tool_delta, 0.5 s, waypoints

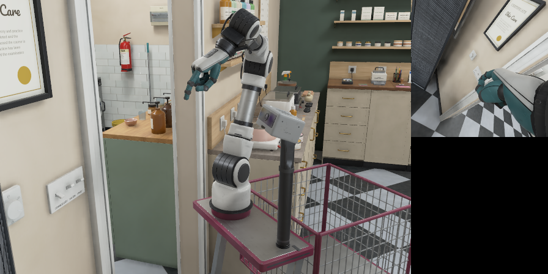R -6 208 1131, -11 99 5, -90 -8 -43, 0, tips 33 78 94, 29 110 121, 6 40 64, -10 38 59. Camera 1596, 0 28 96, 100 1 0

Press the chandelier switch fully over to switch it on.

R509634630470467511500t500500500i500501500m500500500r500500500
